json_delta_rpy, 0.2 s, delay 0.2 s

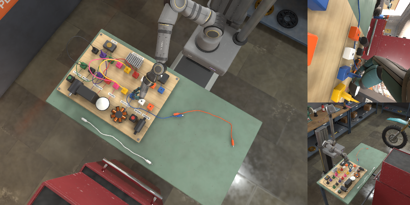R 576 -186 50, 38 -68 -63, 86 50 -2, 0, tips 13 30 103, 14 50 105, 5 37 56. Base. Camera 787 75 1159, -20 -12 -97, -53 85 0

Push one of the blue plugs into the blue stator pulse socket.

{"arm": {"position": {"x": -0.1, "y": -0.2, "z": 7.5}, "middle": {"middle_x": 0.0, "middle_y": 0.7, "middle_z": -1.1}}}
